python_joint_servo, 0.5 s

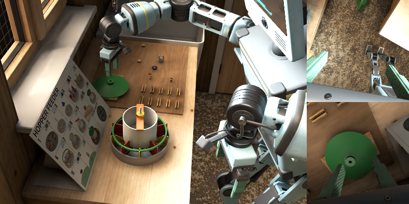R joints 119 46 -107 68 100 -82 52, 593 -390 144, 0 1 -100, 52 85 1, 51. L joints 17 126 25 110 131 -94 31, 359 376 398, 0 0 -100, 0 -100 0, 110. Torso joints 459. Base. Camera 633 862 1082, -13 -73 -67, -99 15 4
right.servo_j([2.069, 0.803, -1.859, 1.187, 1.744, -1.436, 0.905])
right.gripper.move(0.051)
left.servo_j([0.291, 2.205, 0.444, 1.913, 2.288, -1.644, 0.539])
left.gripper.move(0.110)
torso.move(0.459)
base.move(0.000, 0.000, 0.000)

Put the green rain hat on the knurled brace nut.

right.servo_j([1.966, 0.781, -1.882, 1.028, 1.751, -1.347, 0.742])
left.servo_j([0.288, 2.206, 0.443, 1.914, 2.287, -1.643, 0.539])
